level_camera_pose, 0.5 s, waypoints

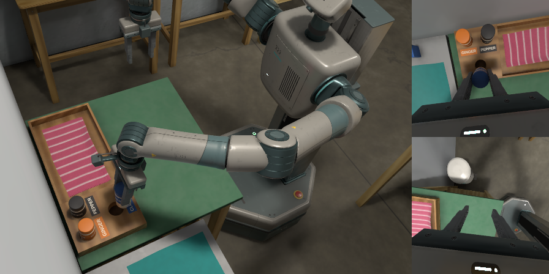R -96 1044 1057, 0 100 0, 87 1 49, 70. L -103 1090 542, -14 99 -7, -48 -1 88, 43. Camera 1212, 11 81 57, 99 -13 0
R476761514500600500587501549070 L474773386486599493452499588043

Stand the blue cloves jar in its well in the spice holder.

R476761514500600499587501549070 L468777383485599492452500588033
